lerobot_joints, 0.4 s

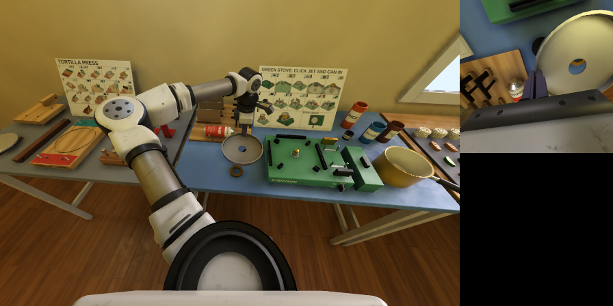R joints -45 105 90 103 76 87 38, 736 -60 119, 1 0 -100, -100 9 -1, 2. Torso joints 640. Base. Head 0 50. Camera 247 0 567, 64 0 -77, 0 -100 0
{"j1.pos": -45.3, "j2.pos": 105.0, "j3.pos": 89.9, "j4.pos": 102.5, "j5.pos": 75.7, "j6.pos": 86.8, "j7.pos": 38.4, "grip.pos": 2, "t1.pos": 639.7, "forward.pos": 0.0, "left.pos": 0.0, "turn_left.pos": 0.0, "pan.pos": 0.1, "tilt.pos": 50.0}

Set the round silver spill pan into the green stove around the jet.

{"j1.pos": -29.1, "j2.pos": 105.7, "j3.pos": 92.2, "j4.pos": 95.3, "j5.pos": 74.8, "j6.pos": 86.0, "j7.pos": 21.5, "grip.pos": 0, "t1.pos": 639.7, "forward.pos": 0.0, "left.pos": 0.0, "turn_left.pos": 0.0, "pan.pos": 0.0, "tilt.pos": 50.0}
